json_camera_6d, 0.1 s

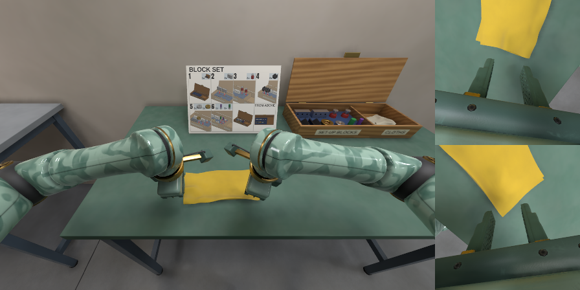R 104 110 455, 1 47 88, 34 -83 44, 40. L -107 109 454, -1 48 88, 9 87 -48, 40. Base. Head 0 43. Camera 1343, 0 -73 -68
{"right": {"position": [0.104, 0.110, 0.455], "rotation": [-0.941, -0.296, 0.167, 0.339, -0.833, 0.437], "gripper": 0.040}, "left": {"position": [-0.107, 0.109, 0.454], "rotation": [0.996, -0.070, 0.052, 0.086, 0.874, -0.478], "gripper": 0.040}, "base": [0.000, 0.000, 0.000], "head": [-0.002, 0.750]}

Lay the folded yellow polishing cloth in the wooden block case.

{"right": {"position": [0.099, 0.102, 0.454], "rotation": [-0.883, -0.388, 0.262, 0.468, -0.764, 0.444], "gripper": 0.040}, "left": {"position": [-0.121, 0.102, 0.451], "rotation": [0.993, -0.095, 0.076, 0.121, 0.842, -0.525], "gripper": 0.040}, "base": [0.000, 0.000, 0.000], "head": [0.000, 0.750]}
